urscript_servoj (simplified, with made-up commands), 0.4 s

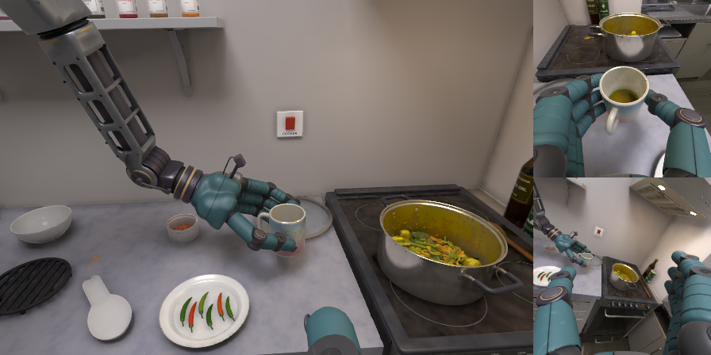R joints 26 22 3 138 101 65 -108, 630 -92 400, 63 77 -7, 72 -55 42, 202, tips 0 -119 232, 37 116 235, 0 116 235, -37 116 235. L joints 32 48 -12 102 98 51 -72, 785 405 87, 75 -46 -47, -52 -85 0, 78, tips 0 57 231, 37 -44 234, 0 -50 234, -37 -48 235. Torso joints 218. Camera 453 -116 527, 43 79 -44, 87 -48 -2
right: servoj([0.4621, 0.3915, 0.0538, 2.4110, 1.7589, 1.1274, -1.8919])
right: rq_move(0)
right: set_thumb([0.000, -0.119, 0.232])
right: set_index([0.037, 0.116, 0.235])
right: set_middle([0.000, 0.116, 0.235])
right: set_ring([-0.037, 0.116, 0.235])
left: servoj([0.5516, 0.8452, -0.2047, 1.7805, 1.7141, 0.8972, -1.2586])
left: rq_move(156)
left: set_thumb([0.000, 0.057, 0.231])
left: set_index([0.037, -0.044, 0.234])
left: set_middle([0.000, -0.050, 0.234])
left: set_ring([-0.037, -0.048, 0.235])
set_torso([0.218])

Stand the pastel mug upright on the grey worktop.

right: servoj([0.4626, 0.3919, 0.0538, 2.4117, 1.7591, 1.1289, -1.8932])
left: servoj([0.5894, 0.9293, -0.2048, 1.7321, 1.7085, 0.9212, -1.2961])
left: rq_move(174)
left: set_thumb([0.000, 0.035, 0.227])
left: set_index([0.037, -0.032, 0.232])
left: set_middle([0.000, -0.038, 0.232])
left: set_ring([-0.037, -0.036, 0.232])
